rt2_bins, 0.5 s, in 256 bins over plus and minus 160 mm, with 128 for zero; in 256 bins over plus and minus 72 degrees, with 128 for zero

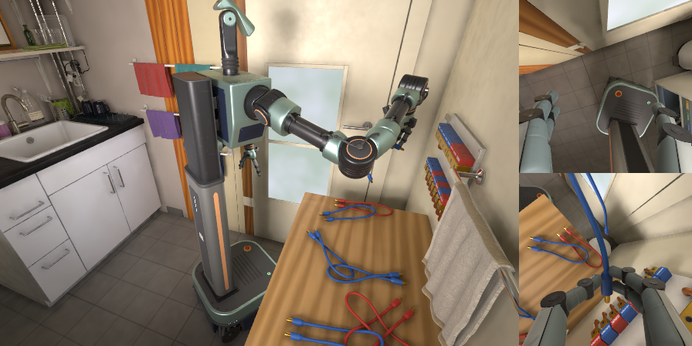R 482 -467 1107, 26 16 -95, 97 -7 25, 9, tips 0 -12 144, 12 12 147, -12 15 146. L 273 255 728, 0 0 -100, 25 -97 0, 126, tips 0 75 145, 12 -74 147, -12 -74 147. Base. Camera -446 -935 1523, 48 72 -51, 83 -56 -2

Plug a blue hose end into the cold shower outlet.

0 174 114 145 119 103 178 255 128 128 128 128 128 128 128 128 128 128 128 128 128 128 128 0 128 128 128 128 128 128 128 128 128 128 128 128
